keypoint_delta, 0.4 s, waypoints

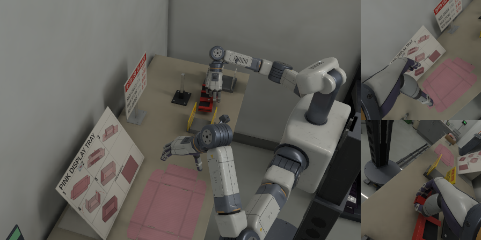R 242 1320 1490, 10 100 -1, -15 0 -99, 17, tips 15 29 124, 23 61 125, 6 62 125, -10 40 59, -21 40 54. L 59 1034 851, 0 100 0, 86 0 -50, 96, tips 15 12 123, 21 -106 124, 4 -106 125, -13 -107 122, -28 -104 102. Base. Camera 2219, 3 70 71, 100 -4 0

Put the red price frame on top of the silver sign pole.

R514451496429497501433497531t502516495i499491497m500493497r500501497l500501498 L500500500 B500500500
